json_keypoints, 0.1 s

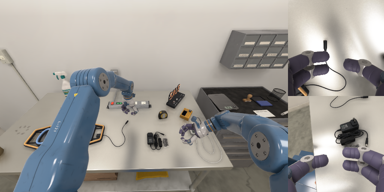R 584 42 1022, -32 70 -64, 94 29 -16, 21, tips 0 -20 129, 12 18 130, -12 18 130. L 629 411 987, 0 0 -100, 1 -100 0, 21, tips 0 20 129, 12 -18 130, -12 -18 130. Camera 158 41 1597, 70 38 -61, 47 -88 -1
{"right": {"points": [622.6, -42.2, 1099.2, 564.6, 35.7, 1025.8, 603.5, 47.5, 1019.2], "thumb": [0.0, -20.4, 129.3], "index": [11.5, 17.8, 130.4], "middle": [-11.5, 17.8, 130.4]}, "left": {"points": [629.1, 411.4, 1107.2, 628.9, 390.4, 987.3, 628.6, 431.5, 987.1], "thumb": [0.0, 20.2, 129.1], "index": [11.5, -18.1, 130.5], "middle": [-11.5, -18.1, 130.4]}}

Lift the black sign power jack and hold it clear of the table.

{"right": {"points": [618.9, -26.6, 1090.0, 561.0, 59.5, 1026.3, 600.2, 68.0, 1015.6], "thumb": [0.0, -20.2, 129.7], "index": [11.5, 18.4, 130.7], "middle": [-11.5, 18.4, 130.7]}, "left": {"points": [627.1, 422.8, 1085.2, 627.2, 401.8, 965.2, 626.9, 443.3, 965.1], "thumb": [0.0, 19.7, 129.6], "index": [11.5, -19.0, 130.7], "middle": [-11.5, -19.0, 130.7]}}
